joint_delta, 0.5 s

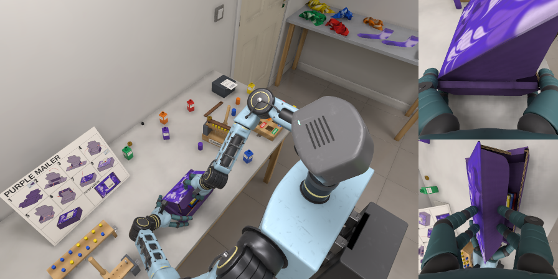R joints 96 5 -130 103 50 -57 -66, 458 4 131, 50 4 -86, -86 -8 -51, 31, tips 18 -25 130, 19 23 130, -19 23 130, -19 -24 130. L joints 21 25 -32 66 89 -63 0, 482 98 41, 8 -79 -60, -99 -10 0, 112, tips 19 85 119, 19 -85 120, -19 -80 123, -19 79 124. Torso joints 819. Base. Camera 32 410 1117, 43 -50 -75, -75 -67 2

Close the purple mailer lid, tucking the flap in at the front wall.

R429494487510332411598499t500500500i500499500m500498500r500501500 L502497499495500499498500t500498501i500505503m500502501r500500500 T499
